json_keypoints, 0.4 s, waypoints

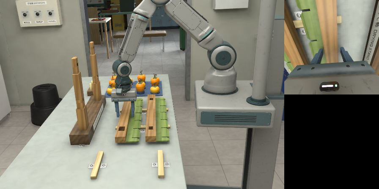R 492 103 26, 0 0 -100, 99 11 0, 59. Base. Camera 211 1263 581, 16 -92 -36, -99 -15 -5
{"arm": {"points": [492.4, 103.7, 145.7, 453.4, 98.9, 25.7, 531.5, 107.4, 25.7]}, "base": [0.0, 0.0, 0.000]}

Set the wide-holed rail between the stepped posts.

{"arm": {"points": [492.3, 103.7, 145.9, 473.3, 101.1, 25.9, 511.7, 105.3, 25.9]}}
